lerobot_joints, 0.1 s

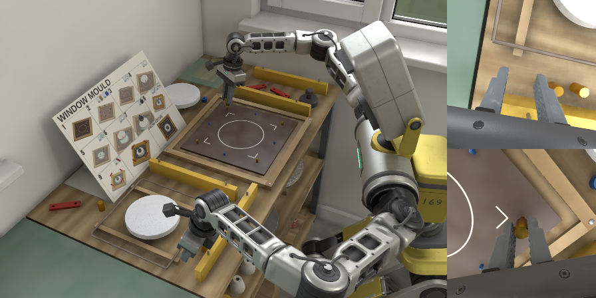R joints 121 59 -123 72 -69 81 -32, 516 -420 847, 13 11 -98, 65 -76 0, 17. L joints 112 54 -108 98 -85 70 24, 524 250 840, 32 -11 -94, -33 -94 0, 33. Torso joints 218. Base. Camera 326 951 1773, 11 -76 -64, -99 -13 -2
{"right_j1.pos": 120.9, "right_j2.pos": 58.7, "right_j3.pos": -122.6, "right_j4.pos": 72.1, "right_j5.pos": -68.5, "right_j6.pos": 81.1, "right_j7.pos": -32.1, "right_grip.pos": 15, "left_j1.pos": 112.2, "left_j2.pos": 53.7, "left_j3.pos": -107.7, "left_j4.pos": 97.9, "left_j5.pos": -85.4, "left_j6.pos": 70.5, "left_j7.pos": 24.2, "left_grip.pos": 30, "t1.pos": 217.5, "forward.pos": 0.0, "left.pos": 0.0, "turn_left.pos": 0.0}

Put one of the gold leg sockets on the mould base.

{"right_j1.pos": 120.5, "right_j2.pos": 58.6, "right_j3.pos": -122.5, "right_j4.pos": 71.9, "right_j5.pos": -68.5, "right_j6.pos": 80.8, "right_j7.pos": -32.2, "right_grip.pos": 0, "left_j1.pos": 112.9, "left_j2.pos": 53.2, "left_j3.pos": -107.3, "left_j4.pos": 99.0, "left_j5.pos": -85.3, "left_j6.pos": 71.1, "left_j7.pos": 25.8, "left_grip.pos": 23, "t1.pos": 217.6, "forward.pos": -0.1, "left.pos": 0.0, "turn_left.pos": 0.0}
